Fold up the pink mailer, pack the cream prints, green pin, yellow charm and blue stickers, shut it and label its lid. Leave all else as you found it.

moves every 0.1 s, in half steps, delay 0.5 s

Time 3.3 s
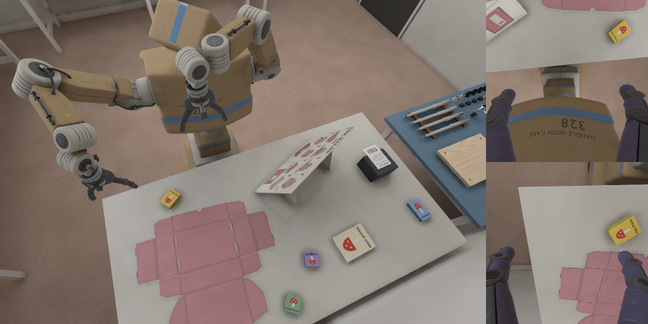C561 R385710332500600500595500532126t500426646i500574647e362624381 L469665377500600500405500468126t500575646i500426647e512612432

B499451506
B499456505
B499459504
B499465504
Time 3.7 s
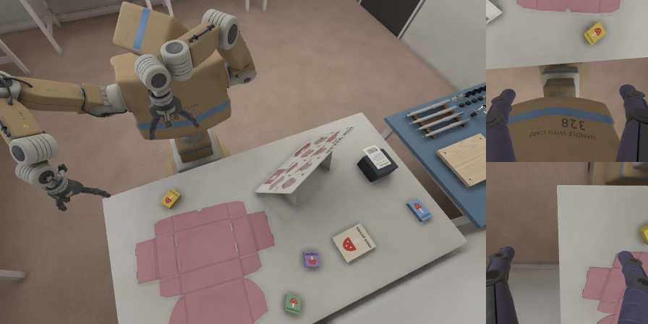C561 R362710323500600500594500534126t500426646i500574647e338624370 L445665369500600500406500466126t500575646i500426647e487612425

B500470504
B500474503
B499479502
B499485502
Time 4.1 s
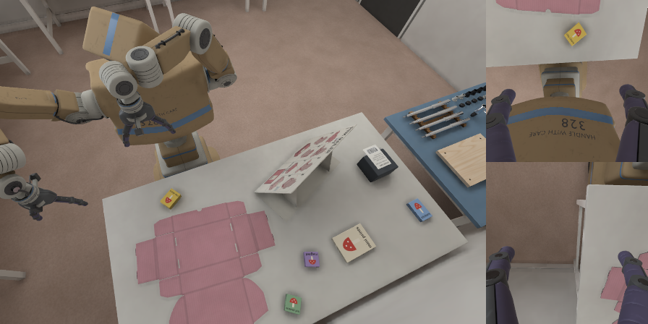C561 R345710315500600500593500536126t500426646i500574647e319624362 L427665363500600500407500464126t500575646i500426647e467612419

B500490501
hold
hold
hold
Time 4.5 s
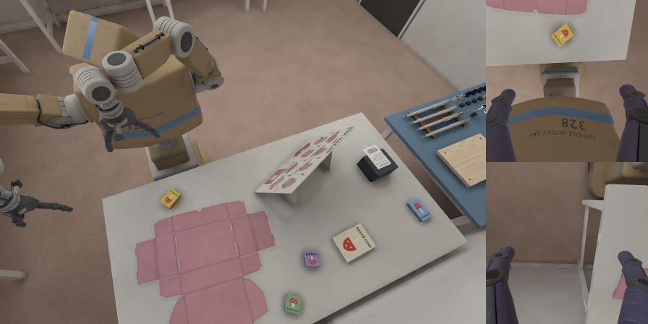C561 R334710309500600500593500537126t500426646i500574647e307624356 L416665358500600500407500463126t500575646i500426647e454612414

hold
hold
hold
R520504502496488494500e488512495
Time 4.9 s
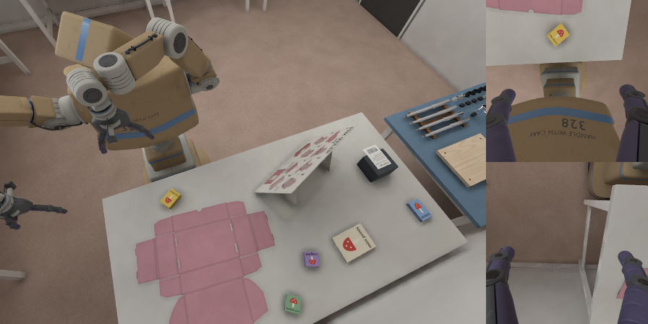C561 R331710308500600500593500537126t500426646i500574647e303624354 L413665357500600500407500463126t500575646i500426647e450612413

R538506501493476487500e479522492
R544506502491470485500e480520494
R546506502491468485500
R546508500491470485500
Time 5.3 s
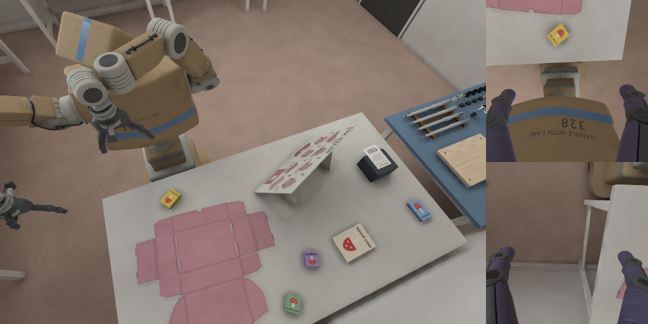C561 R331710308500600500593500537126t500426646i500574647e303624354 L413665357500600500407500463126t500575646i500426647e450612413

R546508500491470483500
R546506502491470483500
R546506502491470483500
R546506502491470485500
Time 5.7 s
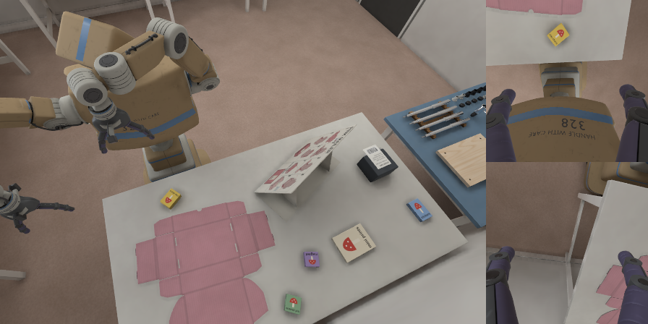C561 R339711308508600496585495553126t500426646i500574647e300627353 L413665357500600500407500463126t500575646i500426647e450612413

R544506502491470485500
R544506500491470483500
R546506500491470483500
R544506502491470483500
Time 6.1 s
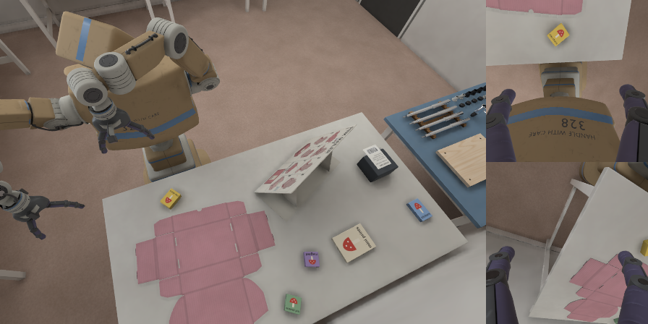C561 R350712307521597493569490571126t500426646i500574647e298630352 L413665357500600500407500463126t500575646i500426647e450612413

R544506504491470483500
R546506502489470483500
R546506502489472485500
R544506502491472485500
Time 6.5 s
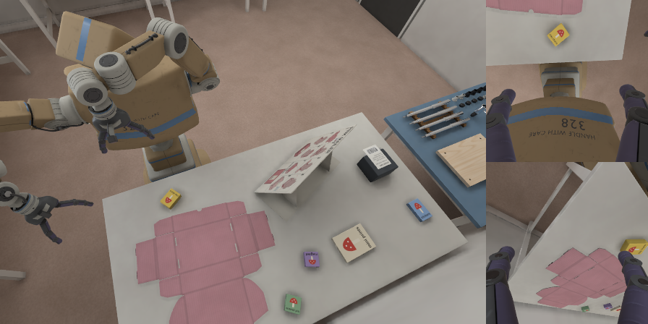C561 R360714307534594493550488586126t500426646i500574647e297633350 L413665357500600500407500463126t500575646i500426647e450612413

R544506502491470483500
R544506504491470483500
R546506504489470483500
R542506503489472485500
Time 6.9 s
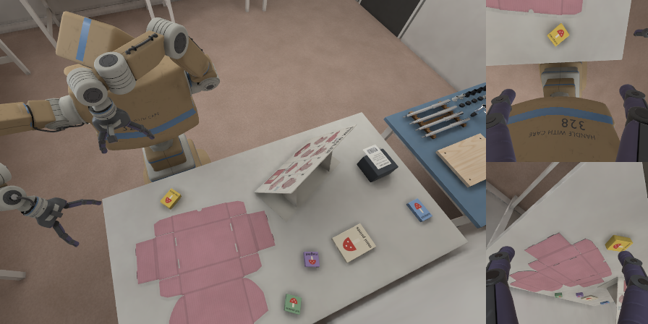C561 R370715306545589496527490596126t500426646i500574647e297636347 L413665357500600500407500463126t500575646i500426647e450612413

R536506503491476487500
R522504502495486492500
R508502503498496496500
hold
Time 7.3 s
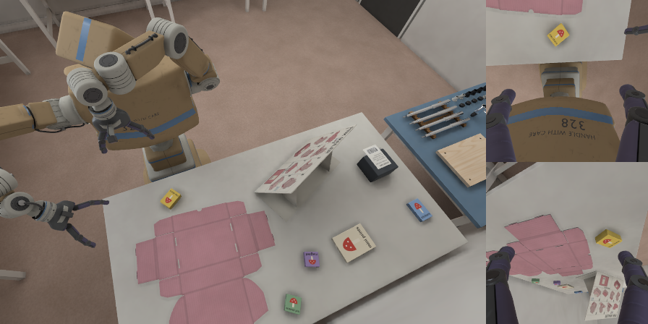C561 R380716307555583502504495600126t500426646i500574647e300638343 L413665357500600500407500463126t500575646i500426647e450612413

hold
hold
hold
hold
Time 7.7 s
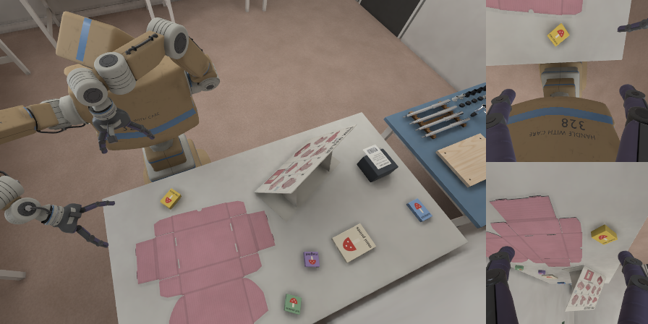C561 R386717306561579506489500599126t500426646i500574647e303641339 L413665357500600500407500463126t500575646i500426647e450612413

R502500504
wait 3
L506520502500486504500t500488500i500512500
L512538501500470506500
L514544501499464508500t500489500i500511500
L512546501499464510500t500493499i500510499
L512546499499466510500t500494500i500511500
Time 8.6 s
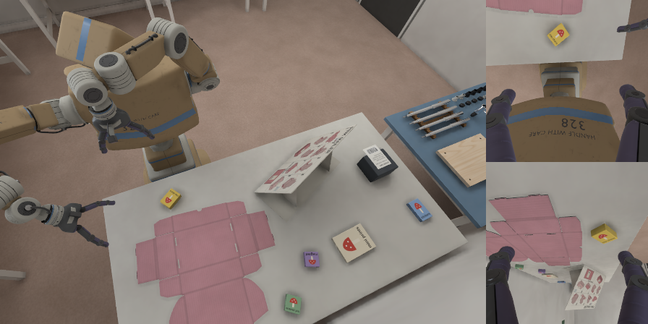C561 R387717307561579506489500599126t500426646i500574647e303641339 L413665357500600500407500463126t500575646i500426647e450612413

L512544499499466508500t500495500i500511500
L512546499499464508500t500494500i500510500e522496500
L512544499499466508500t500493500i500505500e531498494
L512544499499466508500t500492500i500504500e531500490
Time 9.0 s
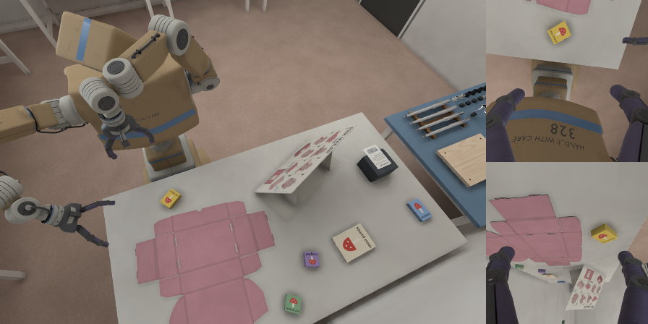C561 R387717307561579506489500599126t500426646i500574647e303641339 L415672357495600500417496444107t500562646i500439647e451611415

L512546501499464508500t500499500e531500488
L512546501499464508500t500496500i500514499e531504484
L512544499499466508500t500499500i500501500e534506481
L512544499499466508500t500496500e536510479
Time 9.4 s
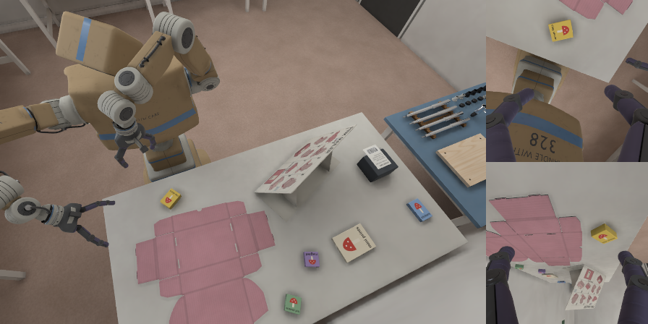C561 R386717307561579506489500599126t500426646i500574647e303641339 L417681356489599498433492426089t500556646i500450647e455610416

L512544499499466508500e538514477
L512546499499464508500e540516473
L514546499499464508500e540518471
L514546501499466508500e538522473
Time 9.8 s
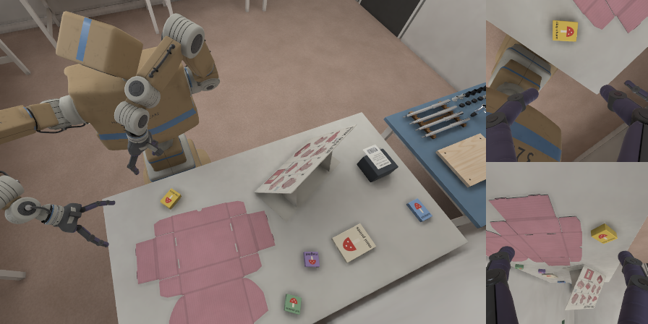C561 R387717307561579506489500599126t500426646i500574647e303641339 L419691355484599495455488411078t500550646i500456647e462610413

L514546501501466510500e532522477
L512544499501466508500e524518480
L512546499499464508500e520518480
L512546499499466508500e518518481
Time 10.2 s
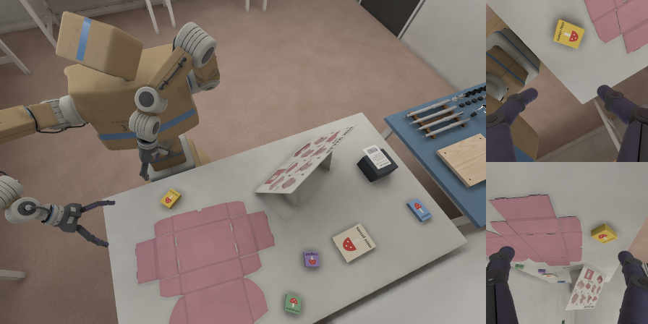C561 R387717307561579506489500599126t500426646i500574647e303641339 L421700354480597491481487403075t500546646i500455647e470613407

L514544499499466510500e518520481
L514544499499464510500
L514546499501464508500
L512546497501466508500
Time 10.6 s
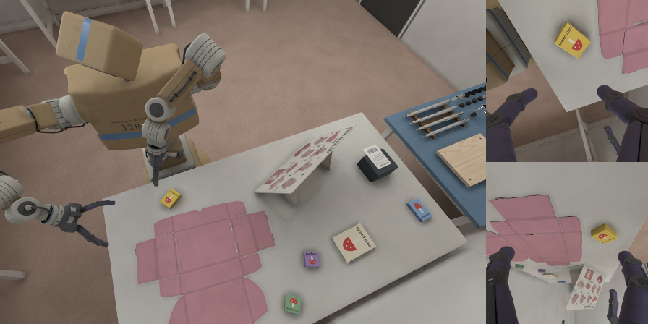C561 R387716307561579506489500599126t500426646i500574647e303641339 L424711353476596485511487401075t500546646i500455647e477617402

L512546497499466510500
L512544499499466510500
L510544499499466508500
L508544497499466508500e496526478
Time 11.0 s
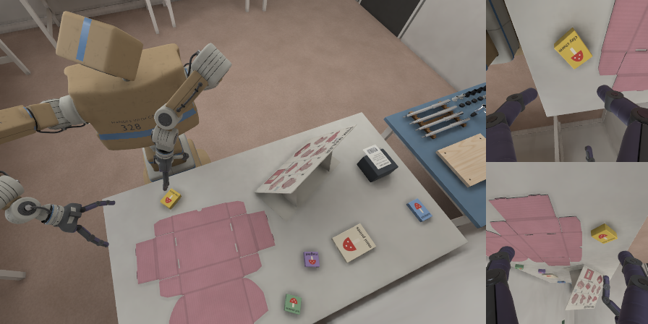C561 R387717307561579506489500599126t500426646i500574647e303641339 L427721352474594478538489408075t500546646i500455647e481622397

L508544497499466510500e496526480
L508542497501464510500
L506538495501468508500
L502524498500480506500
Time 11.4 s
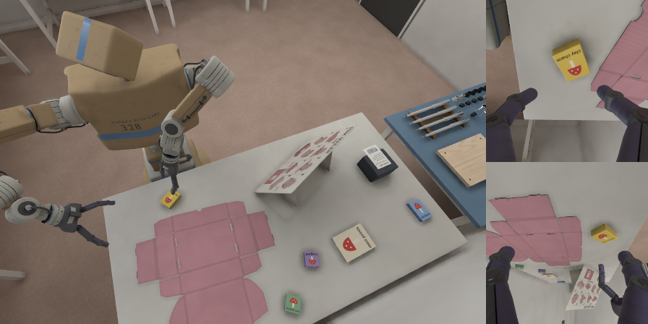C561 R387717307561579506489500599126t500426646i500574647e303641339 L430731351474593472561493421075t500546646i500455647e483628392

L502508502
hold
hold
hold
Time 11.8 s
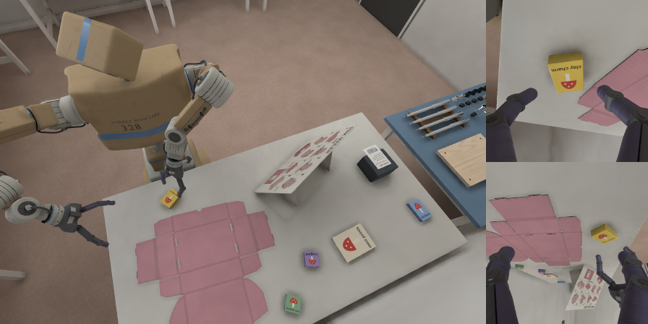C561 R387717307561579506489500599126t500426646i500574647e303641339 L431740349476591467580499440075t500546646i500455647e483634388

hold
L500502502
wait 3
L494520496
L489540487e492538475
L487548483e498556470
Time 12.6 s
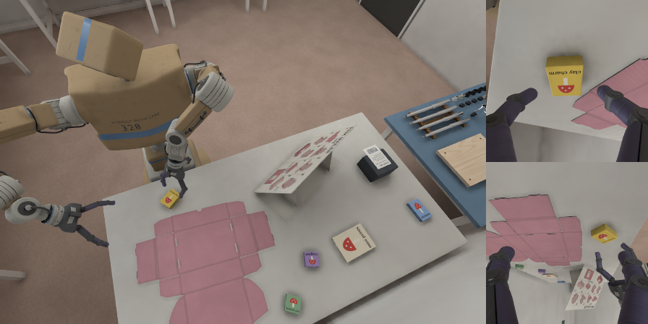C561 R387717307561579506489500599126t500426646i500574647e303641339 L432742349476591465583500445075t500546646i500455647e483636386

L487550483e498558472
L489542487e500552478
L493530491e505544484
L498516496e507526493
L500506500e502508498
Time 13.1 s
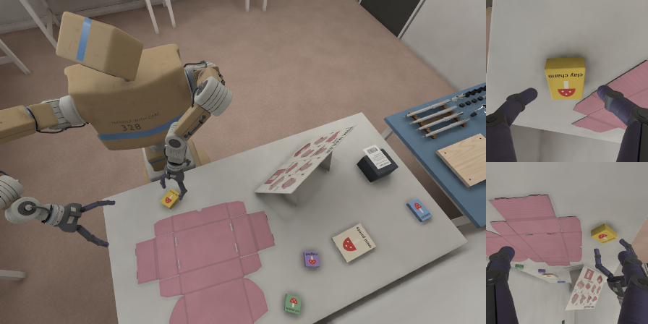C561 R387717307561579506489500599126t500426646i500574647e303641339 L430746347476591465583500445075t500546646i500455647e482640383

Le498502500
hold
Lt500497500i500505500
hold
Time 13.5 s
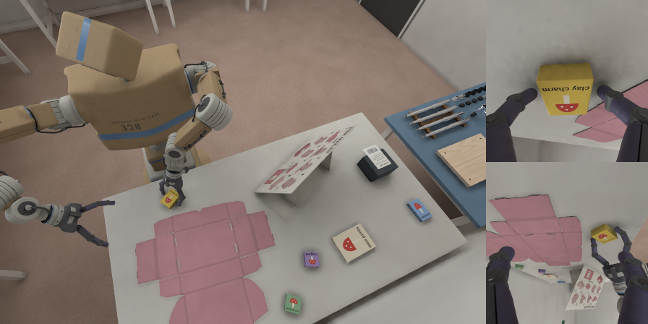C561 R387717307561579506489500599126t500426646i500574647e303641339 L428754344476591465583500445075t500546646i500455647e482651378

hold
Lt500496500i500505500
Lt500495500i500505500
Li500505500
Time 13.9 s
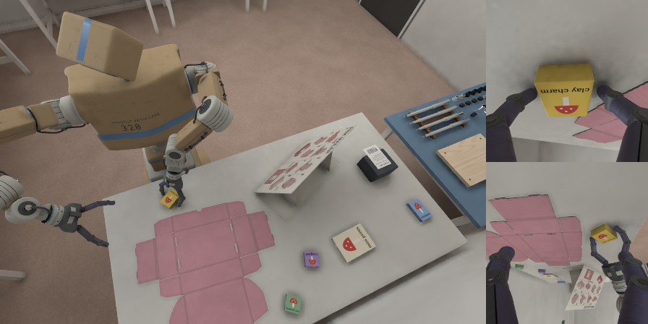C561 R387717307561579506489500599126t500426646i500574647e303641339 L428755344476591465583500444074t500545646i500455646e482652378

Lt500495500i500505500
Lt500495500i500505500
Lt500495500i500505500
Lt500495500i500500501
Lt500495500i500499500
Lt500495500
Lt500495500
L500504504t500495500
Lt500495500
Lt500494500
hold
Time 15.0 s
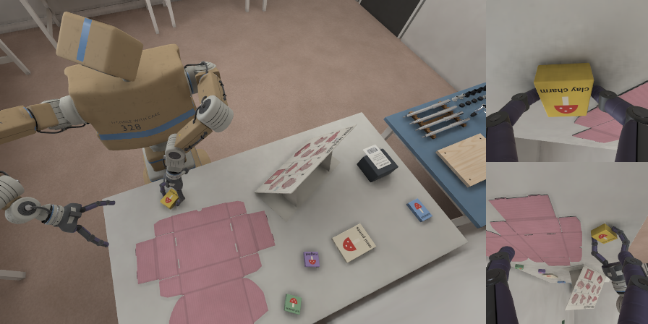C561 R387717307561579506489500599126t500426646i500574647e303641339 L428755344476591465583500445058t500536646i500461646e482652378

Lt500494499
Lt500494499
Lt500494500
Lt500496499i500507500
Lt500490497i500518498
Lt500483494i500528494
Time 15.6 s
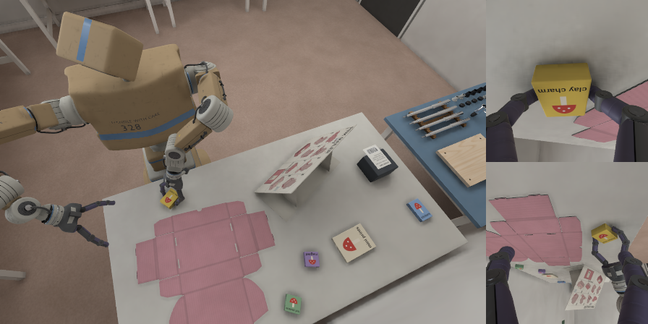C561 R387717307561579506489500599126t500426646i500574647e303641339 L428755344477590464583500445054t500531646i500461646e482652378

Lt500483495i500528494
Lt500482495i500528494
Li500528493
L502500502
L502484502
L500462502
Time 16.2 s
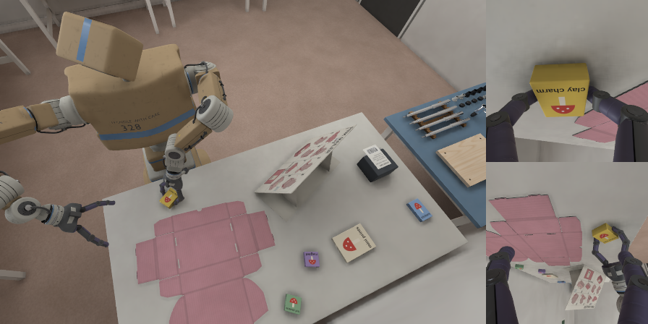C561 R387717307561579506489500599126t500426646i500574647e302641339 L427755344476590465583500445049t500528645i500462646e482652378

L500450504
L506452504
L537472517
L568492532502502502500
L587504541
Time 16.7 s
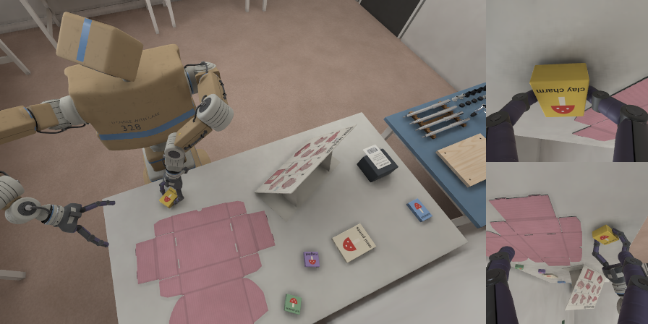C561 R387717307561579506489500599126t500426646i500574647e303641339 L428752344476591465583500445048t500527646i500463646e482651379

L595508546502502502500e605514547
L596508550e610532557
L596508550e607534571
L596508552502500498500e600538582
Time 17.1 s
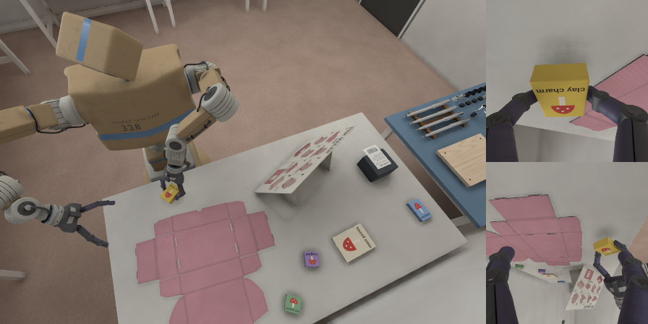C561 R386717307561579506489500599126t500426646i500574647e302641339 L433744346476591465583500444048t500527646i500463646e487644383

L596506552e591540594
L596502554500500498500e581540609
L594500558e570540622
L590500557500500498500e554544625
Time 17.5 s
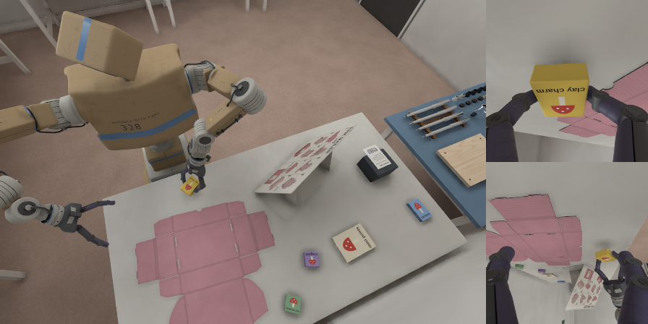C561 R387717307561579506489500599126t500426646i500574647e303641339 L453745356474590466582502443048t500527646i500463646e509647393

L592498558500500496500
L591498560500498496500
L588498557
L590500557498498500500
